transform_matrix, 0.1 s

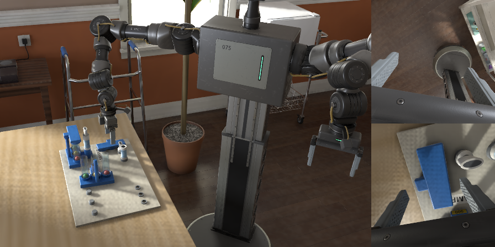R 234 -545 67, 0 0 -100, 68 73 0, 86. L 488 392 378, 0 0 -100, 0 -100 0, 110. Base. Camera 1552 353 1091, -79 -32 -52, -39 92 4
right matrix: -0.729 0.684 0.003 0.234 0.684 0.729 -0.002 -0.545 -0.003 0.001 -1.000 0.067; gripper: 0.086
left matrix: 1.000 0.001 0.000 0.488 0.001 -1.000 0.000 0.392 0.000 0.000 -1.000 0.378; gripper: 0.110
base: 0.000 0.000 0.000

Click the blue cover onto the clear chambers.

right matrix: -0.729 0.685 0.002 0.233 0.685 0.729 -0.002 -0.546 -0.003 0.000 -1.000 0.065
left matrix: 1.000 0.001 0.000 0.489 0.001 -1.000 0.000 0.392 0.000 0.000 -1.000 0.378
